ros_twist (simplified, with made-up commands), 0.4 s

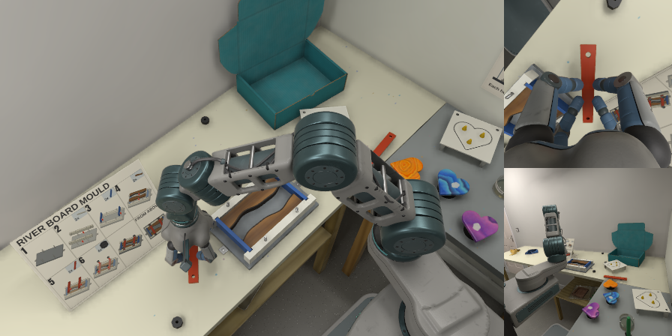R 529 269 80, 1 1 -100, 99 17 1, 29, tips 0 -24 155, 24 0 156, 0 24 156, -24 0 156. Base. Camera 111 435 1049, 43 -35 -83, -65 -76 -1

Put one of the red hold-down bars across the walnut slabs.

twist: {linear: {x: -0.012, y: -0.130, z: 0.003}, angular: {x: -0.01, y: 0.00, z: 0.66}}
gripper: {position: 0.014}
thumb: {thumb_x: 0.000, thumb_y: 0.000, thumb_z: 0.000}
index: {index_x: 0.000, index_y: 0.000, index_z: 0.000}
middle: {middle_x: 0.000, middle_y: 0.000, middle_z: 0.000}
ring: {ring_x: 0.000, ring_y: 0.000, ring_z: 0.000}
cmd_vel: {linear: {x: 0.000, y: 0.000}, angular: {z: 0.000}}
